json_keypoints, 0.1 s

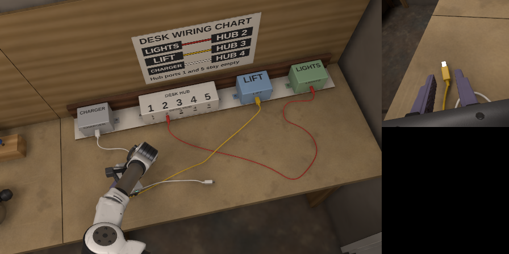R 705 279 50, -19 71 -68, 97 26 1, 31. Base. Camera 299 71 1180, 44 -11 -89, -35 -93 -6
{"arm": {"points": [727.4, 193.1, 131.5, 680.4, 272.2, 50.3, 729.9, 285.3, 50.6]}, "base": [0.0, 0.0, 0.000]}

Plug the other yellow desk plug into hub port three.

{"arm": {"points": [724.2, 207.9, 110.5, 675.8, 286.1, 29.3, 725.1, 300.1, 29.6]}}
